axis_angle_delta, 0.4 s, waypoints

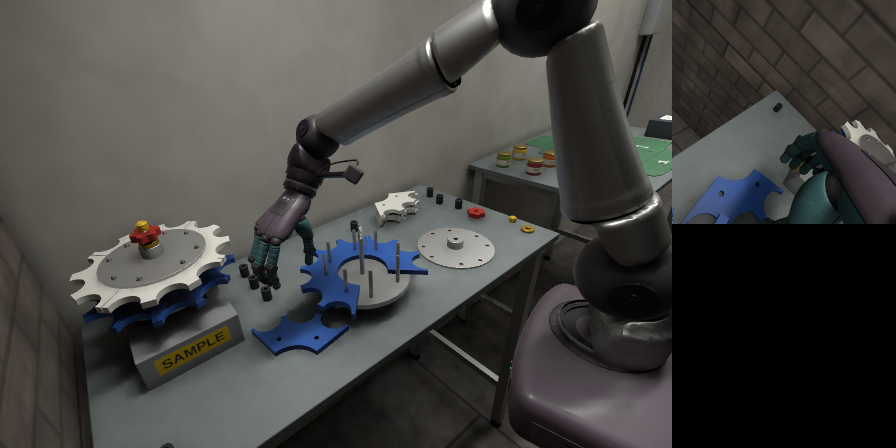R 513 180 1006, 0 0 -100, 8 100 0, 66, tips 15 6 124, 21 87 125, 4 87 125, -12 88 122, -27 88 110. Base. Camera 112 516 1374, 57 -67 -48, -79 -61 -8

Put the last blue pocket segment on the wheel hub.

position: 0.0 0.7 -3.2; rotation: 0.00 0.00 1.00 29.2; gripper: 6.6; thumb: 0.0 0.0 0.0; index: 0.0 0.0 0.0; middle: 0.0 0.0 0.0; ring: 0.0 0.0 0.0; little: 0.0 0.2 -0.1
base: 0.0 0.0 0.0
